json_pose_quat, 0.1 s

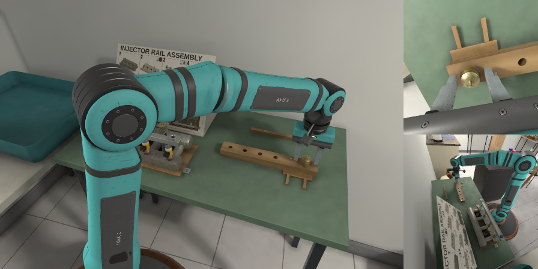R 699 -122 55, 0 0 -100, -49 87 0, 48. Camera 50 -420 671, 48 62 -62, 78 -63 -3
{"arm": {"position": [0.699, -0.122, 0.055], "rotation": [0.001, 0.254, -0.967, 0.001], "gripper": 0.048}}

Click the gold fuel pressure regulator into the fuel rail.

{"arm": {"position": [0.698, -0.122, 0.054], "gripper": 0.008}}
